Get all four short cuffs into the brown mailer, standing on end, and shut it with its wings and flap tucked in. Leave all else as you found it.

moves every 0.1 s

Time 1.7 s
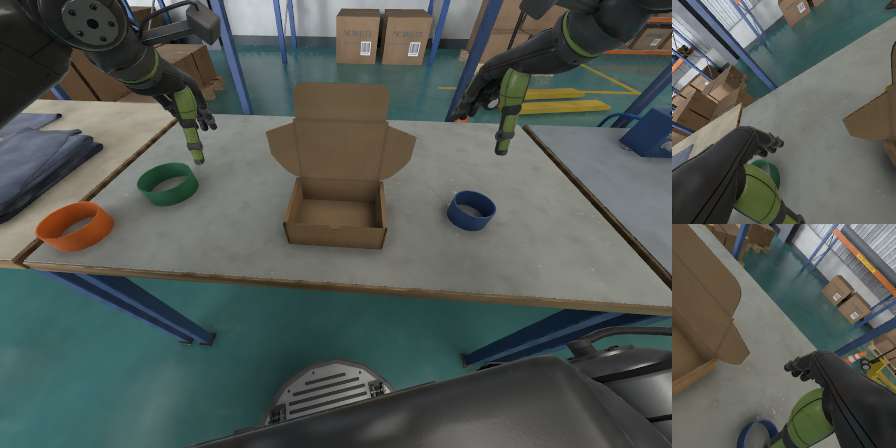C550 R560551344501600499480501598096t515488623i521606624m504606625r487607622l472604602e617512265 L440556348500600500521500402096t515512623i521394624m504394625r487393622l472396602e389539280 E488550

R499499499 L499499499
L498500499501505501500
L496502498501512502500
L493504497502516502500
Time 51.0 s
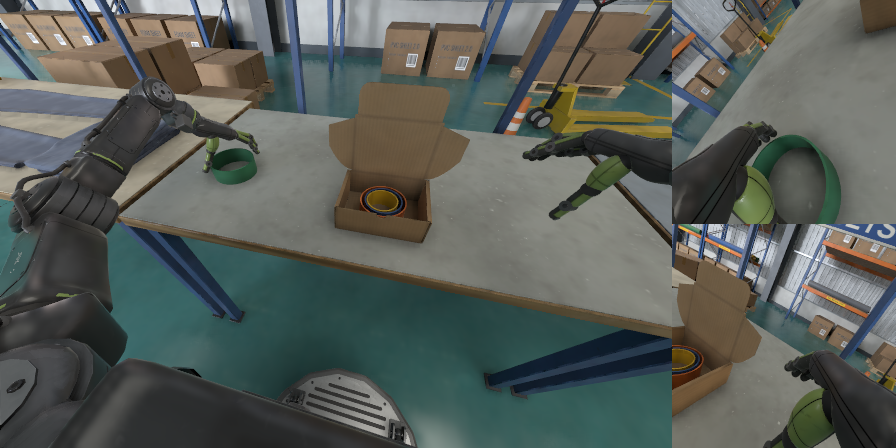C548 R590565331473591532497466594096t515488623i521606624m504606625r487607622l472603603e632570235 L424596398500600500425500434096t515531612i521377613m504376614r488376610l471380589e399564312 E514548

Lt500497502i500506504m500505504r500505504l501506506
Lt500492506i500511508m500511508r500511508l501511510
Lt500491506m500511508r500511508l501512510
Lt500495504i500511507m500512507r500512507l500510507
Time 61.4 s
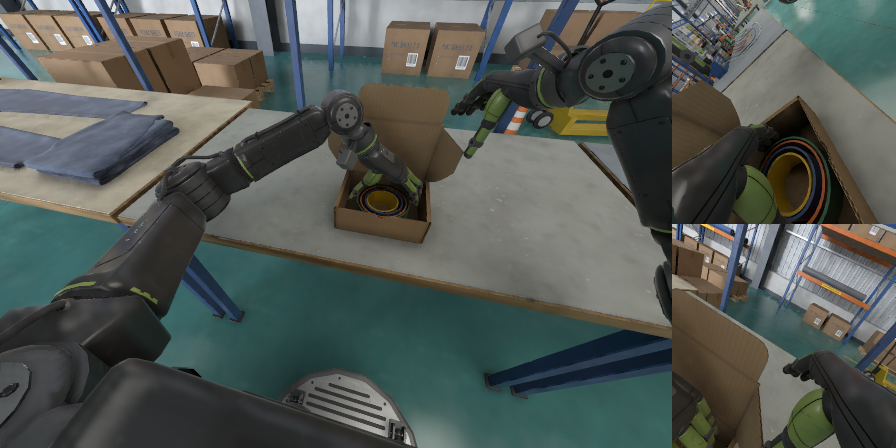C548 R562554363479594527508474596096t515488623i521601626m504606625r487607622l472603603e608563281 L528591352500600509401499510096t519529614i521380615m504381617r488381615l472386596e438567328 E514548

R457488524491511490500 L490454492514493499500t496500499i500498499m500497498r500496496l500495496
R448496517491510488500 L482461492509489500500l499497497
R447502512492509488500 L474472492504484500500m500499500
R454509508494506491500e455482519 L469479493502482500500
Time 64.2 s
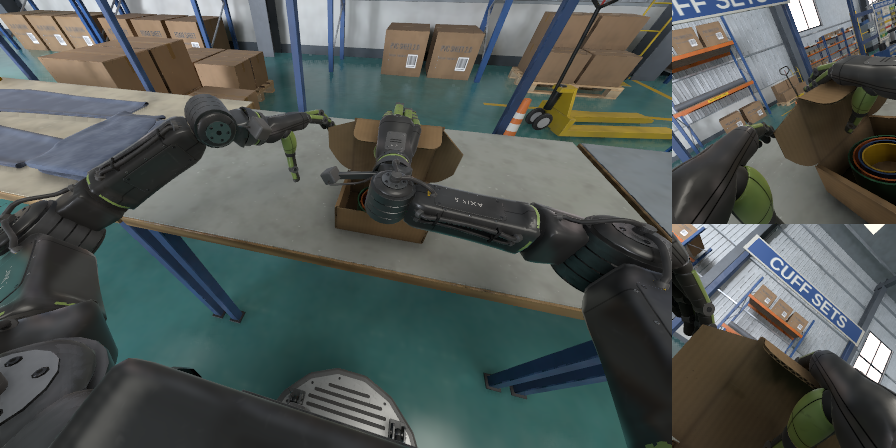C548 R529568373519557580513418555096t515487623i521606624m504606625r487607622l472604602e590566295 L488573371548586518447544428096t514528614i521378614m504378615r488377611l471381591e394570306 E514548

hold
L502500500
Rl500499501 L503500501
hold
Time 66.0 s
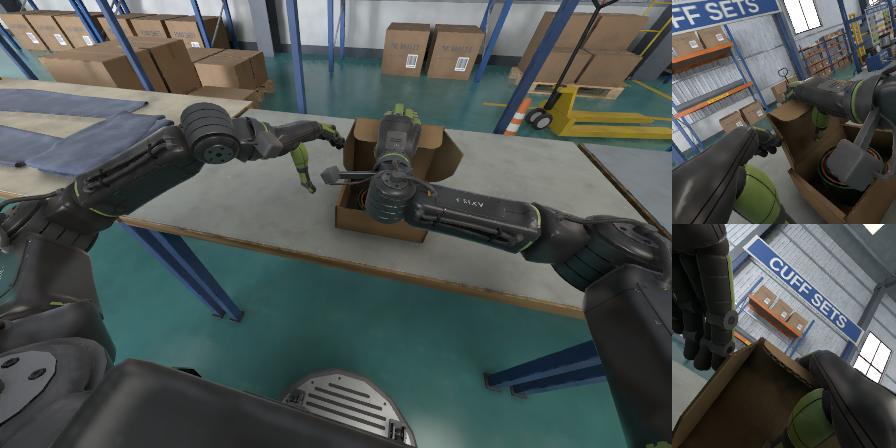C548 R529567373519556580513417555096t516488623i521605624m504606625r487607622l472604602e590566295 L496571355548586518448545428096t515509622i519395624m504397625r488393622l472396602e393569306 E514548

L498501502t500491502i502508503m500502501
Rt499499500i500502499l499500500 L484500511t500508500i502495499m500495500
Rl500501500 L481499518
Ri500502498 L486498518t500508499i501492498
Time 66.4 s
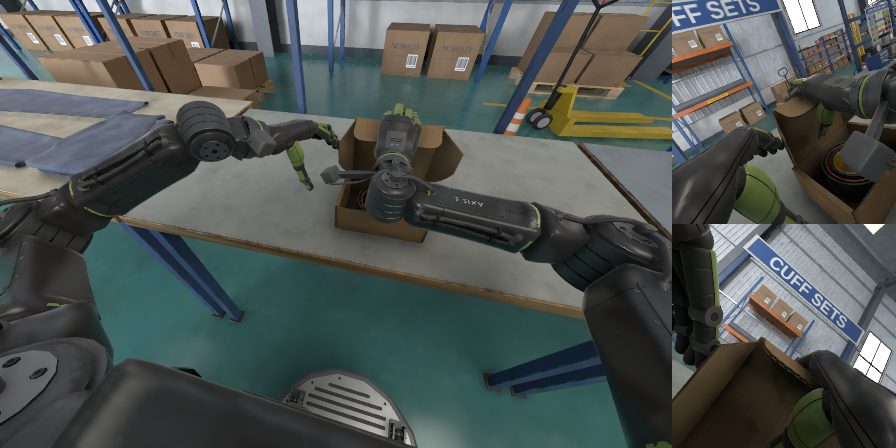C548 R529567373519557580513418555096t515487623i521606624m504606625r487607622l472605602e590566295 L492571358548586518447545428096t515510624i521397625m504395626r488393621l472397603e391568304 E514548

L494498510
Ri501502499l500499501 L499499503i500499500
Rl500498501 Li500501501
Rl500498501
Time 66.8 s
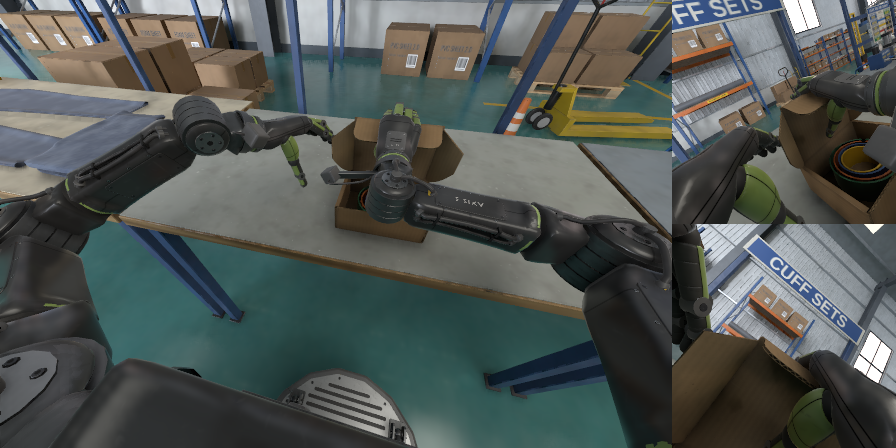C548 R529568373519557580513418555096t515487623i521607624m504606625r487607622l472605602e590566295 L490571361548586518447544428096t515512623i521393624m504394625r488393621l472397603e391568303 E514548

R503504497497500500500t500516501i500499500m500489500r500489500l500499500 L502499502t500491501i500511501m500511500r500510500l500509504
R503496489493498499500t500505501m500488500r500488500 L503498506t500490501m500512500r500512500l500510505
R505485479490497499500m500488500r500489500 L504497508t500486501i500510501m500512500r500512500l500511505
R507472469489497499500t500495500m500488500r500489500e513476495 L504496506t500488500i500506500m500511500r500512500l500505502
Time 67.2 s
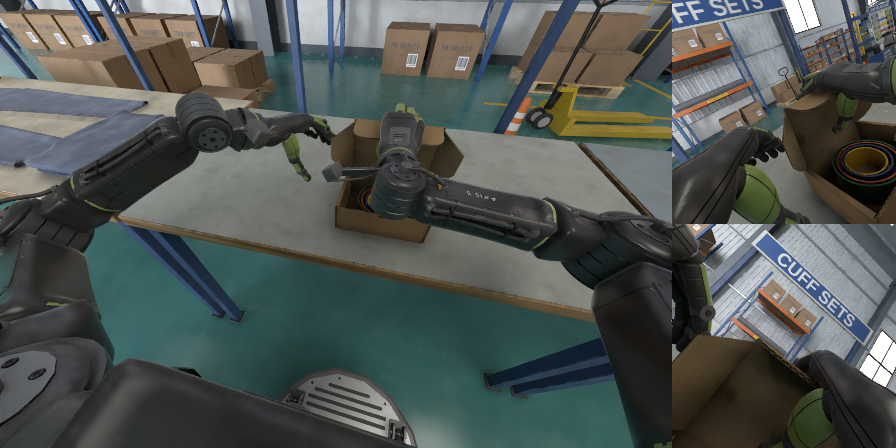C548 R530565368518564575510423563089t515494624i521603625m504595625r488595622l473601604e593563293 L491570363548586518447544428081t515501624i521405625m504405625r488405621l473408608e392568304 E514548

R512467467489495499500i500503499m500488500r500489500 L504495503t500495500i500506500m500505500r500506500l500504501
R521471474489491500500t500506501i499500500m500501500r500501500l499498501 L503495502t500496500i500505500m500505500r500505500
R530479484488489500500t500514502i500496501m500503500 L504496503i500501500m500501500
R535484492488488500500t500520501i500492502m500502499r500505500l500498501 L504497503t500492500i500503501m500502500
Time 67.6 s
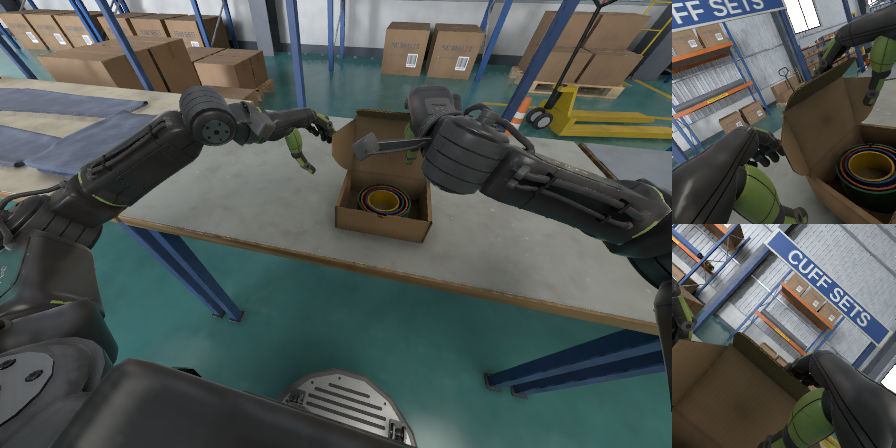C548 R538554357511576564502435576082t515498625i521600626m504590626r488591622l473597606e604554286 L492569365548586518447544428068t515494624i521411625m504412625r488412621l473412609e394568307 E514548

R536487495488487501500t500499499i500501500m500496500r500497499l500496502e536491467 L503498503t500497500i500503500
R536488496488486502500t500504498i500496498m500495500r500490500l500488503 L502498501t500492500i500507500m500503500
R536489496488486501500t500504499i500498498m500495500r500495500 Lt500503500i500501500m500501500
R536491498488487501500i500494498m500496500r500495500
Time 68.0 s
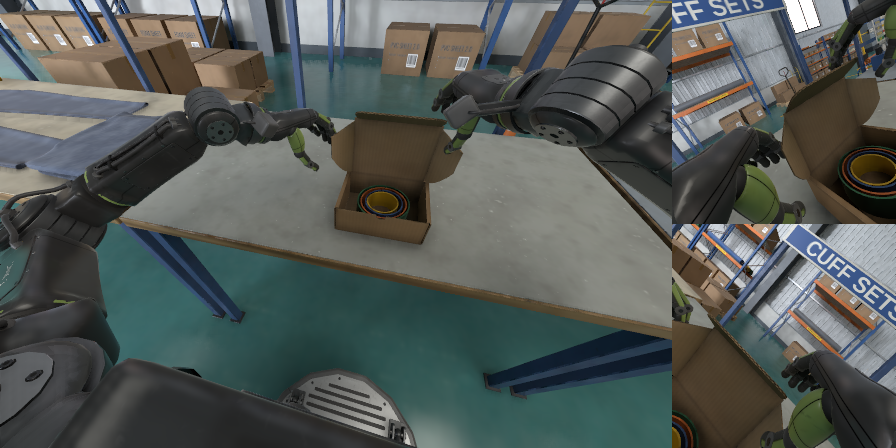C548 R552552355498587550486450586066t515507625i521592626m504585625r488585622l473586609e617552273 L492569366548586518447544428058t515488625i521416625m504414625r488413621l473412609e394569307 E514548

R531496503491488501500i500491499m500497500r500497500 Li500498500
R521508510495490501500i500499500m500499500
R510519517497492501500t501509499i500497500m500497499
R501525521499493501500t500500499i500498500m500499500
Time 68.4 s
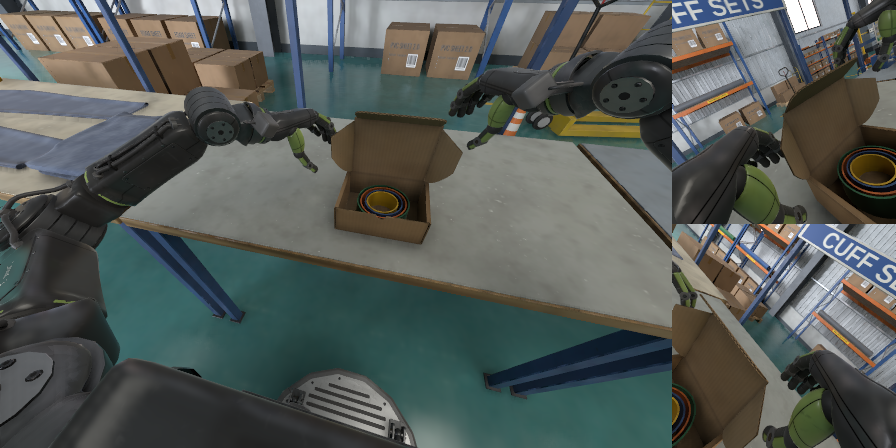C548 R562554359490591540474458587057t515513625i521588625m504582625r488582622l473585609e620554268 L492569366547586518447544428064t515493624i521414626m504414625r488413621l473412609e394569307 E514548

R497525521501494501500t500506499i500493500m500498500
R497522517502495501500t500496500i500495500m500501500
R494515509502496500500m500501500 L501499496
R488510498501497500500 L504499491
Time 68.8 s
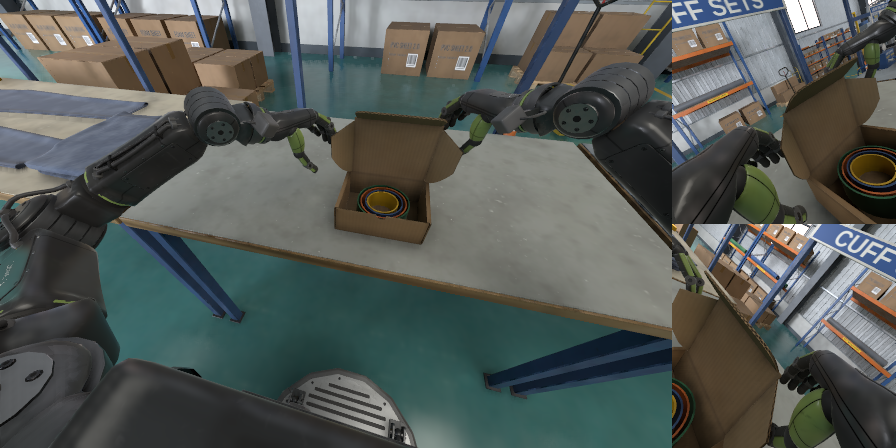C548 R560564366486590541467457584053t515514624i521582625m504581625r488582622l473585609e618560271 L493569365547586518447544428064t515493624i521414625m504414625r488413621l473412609e394569307 E514548

R484505490 L508500487
R482503488 L511500485
R481502490e498499503 L513499486
R480503494e494498508 L514499489
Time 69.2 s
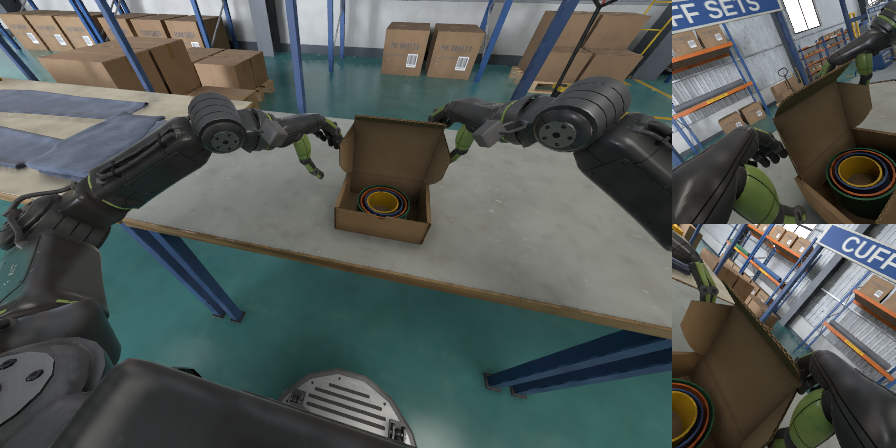C548 R553566363485590541466457583055t513512624i521582625m504582625r488582622l473585609e618561272 L497570360547586518447544428063t515493624i520415625m504414625r488413621l473412609e395569308 E514548

R482504496t502499501e495500507 L513499491
R487506495502500500500 L508501492501501500500e504501503
R492506492505499500500t504501501 L503502492i501497500e498499498
R496505489507499500500t505502500 L500504490502501499500
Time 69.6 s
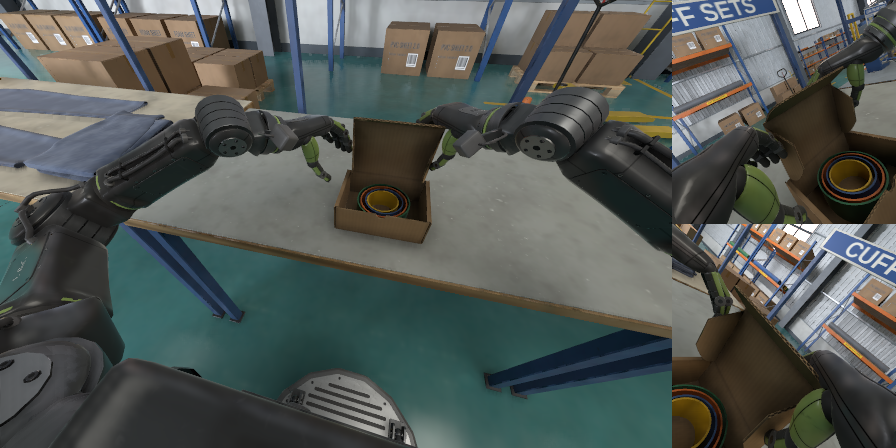C548 R547568361486589544465454582057t512510625i521582625m504582625r488582622l473585609e617561272 L500570357547586519447545428063t515493624i520415625m504414625r488413621l473412609e397569309 E514548

R497506486509498500500t506502500 L498508488i502497500
R497507483511498500500t506502500 L497510487501500500500
R496509482512498500500t505503500 L498511487502500500500
R497510483513497500500 L498512487
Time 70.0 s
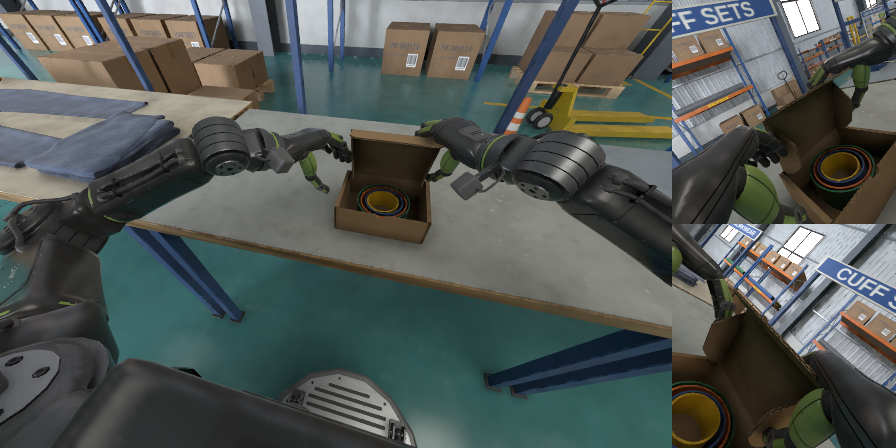C548 R546570355484581556463442573057t515510624i521582625m504582625r488582622l473585609e621567266 L499574352548585521447547429064t515493624i521413625m504414625r488413621l473412609e394571306 E514548

R497511484512497499500t504503500i501499500 L498513488502500500500
R498512485511498499500 L498513490502500500500i501500500
R498512487511498499500t503503500 L499512492
R499511489509498499500 L499510493501501500500
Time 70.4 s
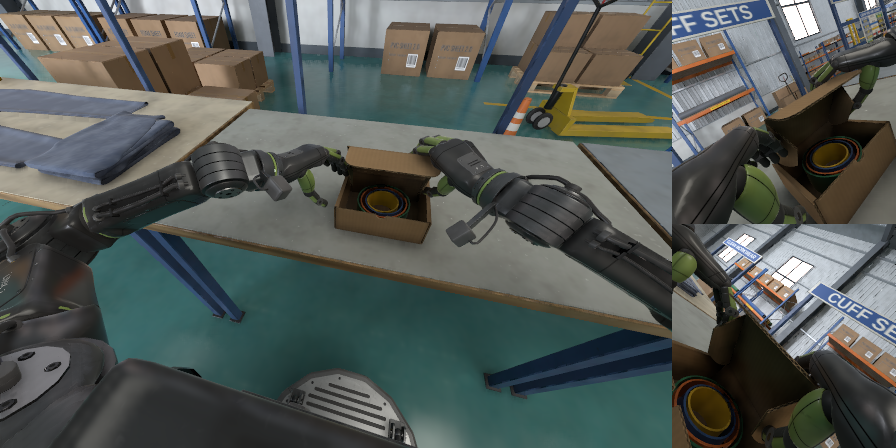C548 R544575350483571569459432560056t516511624i522583625m504582625r488582622l473585609e623576259 L498580348548584523448549430064t515493624i522414625m504414625r488413621l473412609e391573302 E514548

R499509492507498499500 L500509494
R499507493506498500500t501502500i500498500 L500507496501500500500i500499500
R500505495505499500500 L500505497
Ri500497500
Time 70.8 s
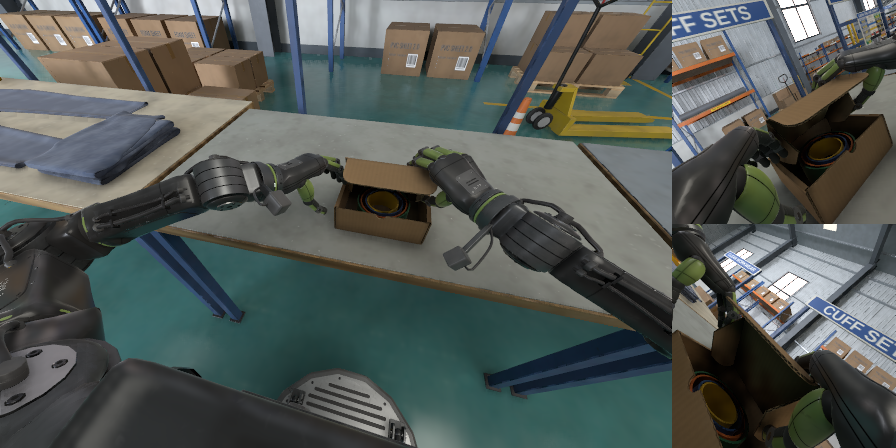C548 R544577347482564574457427553056t516512624i521583625m504582625r488582622l473585609e623582254 L498583347549584524447550431064t515493624i521414625m504414625r488413621l473412609e389575300 E514548

hold
R500500499t501502500i499496500
hold
R502500499499500500500t500499500i500498501m500503500r500503500l500502500 L498495501498498501500
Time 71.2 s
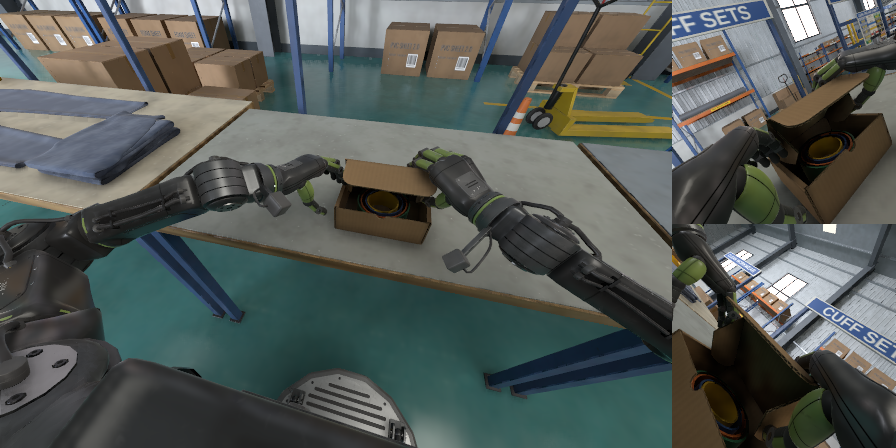C548 R544578347482564575457427553056t516512624i521583625m504582625r488582622l473585609e623582254 L497583347549584524448550431064t515493624i521414625m504414625r488413621l473412609e389575300 E514548

R505499497498500500500t500498500i500499501 L493486503494494505500
R508499496497500501500 L491475506491490508500
R509498495497500501500t501499500 L496463508490489509500i500498500
R507498496497500501500t501499500 L503456510489489509500i499500500
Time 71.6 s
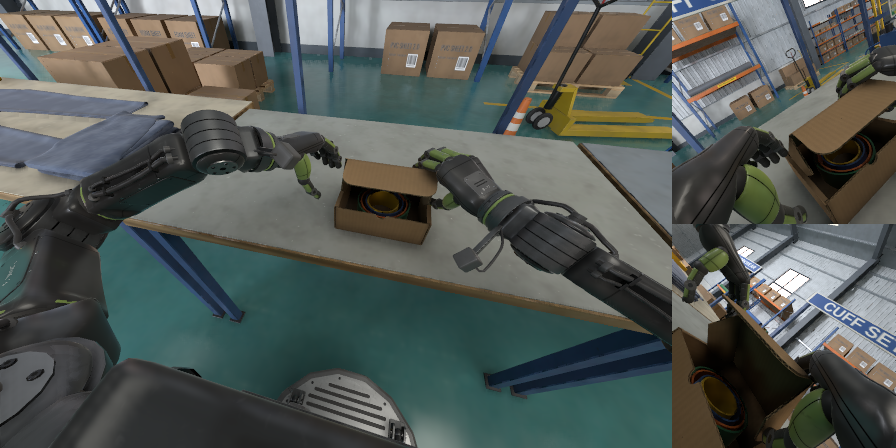C548 R547577345481567572458429556060t515510624i521585626m504584625r488585622l473587609e625579252 L495571350536591518454534418065t515493624i521413625m504414625r488413621l473412609e395569307 E514548

L511454511489489509500i500501500e544466539
R501499499 L520457509490489510500i500501500
Ri500497499 L530465503491490510500
L540477496492491510500
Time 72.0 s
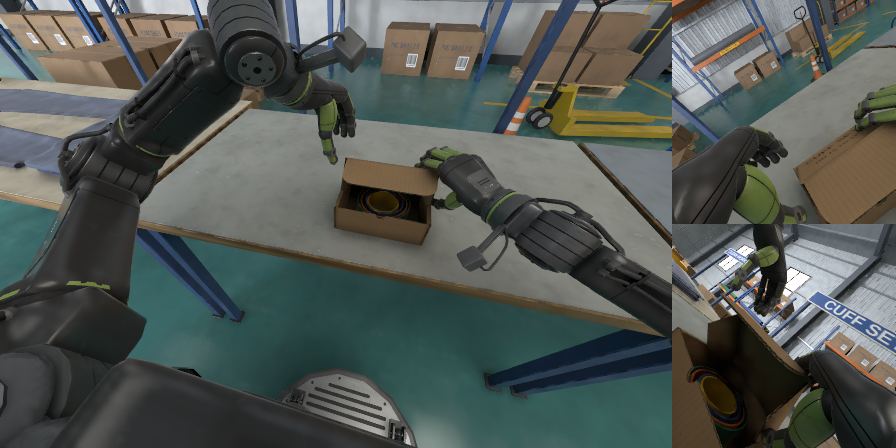C548 R547577345481568571458429557060t515509624i521584626m504584625r488585622l473587609e626578251 L504555352522597508464515408064t515493624i521414625m504414625r488413621l473412609e416554323 E514548

Ri501498499 L546492490493492511500
L549502485494493511500e561471511
L549506484494494511500e554462502
L542509486495494510500e546465497
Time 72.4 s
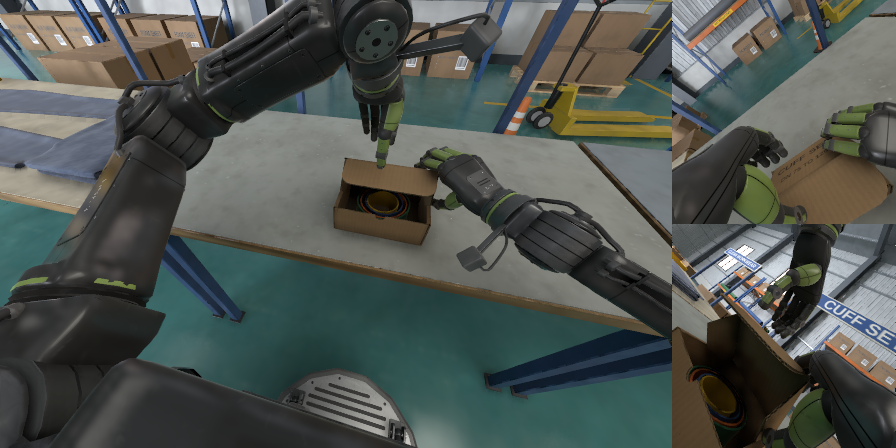C548 R547577345481568571458429557060t515509624i521584625m504584625r488585622l473587609e625578251 L524556346505600499472500404064t515493624i521414625m504414625r488413621l473412609e442540328 E514548

L530513489496495508500e536480496
R499499499 L517517493497497505500e520491497
L506519497e505498499
R503500503497500499500t499500500i499498500 L500515499
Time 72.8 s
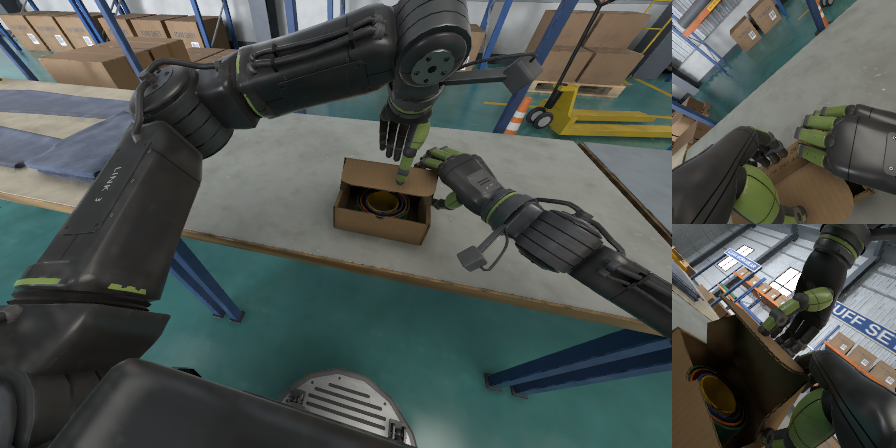C548 R547577345481568571458429557060t515509624i522584625m504584625r488585622l473587609e625578251 L531564344498600495476495403064t515493624i521414625m504414625r488413621l473412609e452534327 E514548

R513502511489498499500 L499508499
R522505519483496499500i499499501 L499502499
R524508526482495499500i500501500
R519511529482495499500
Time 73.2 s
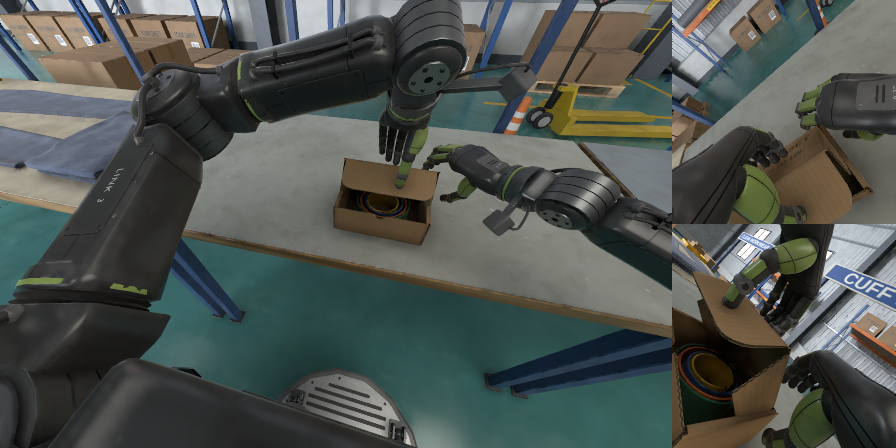C548 R556582354479583552453445569060t515509624i521583625m504584625r488585622l473587609e627565254 L531565344498600495476495403064t515493624i521414625m504414625r488413621l473412609e451535327 E514548

R509513528482495500500
R501514525482494501500
R498514522482494501500
R496516516483495501500
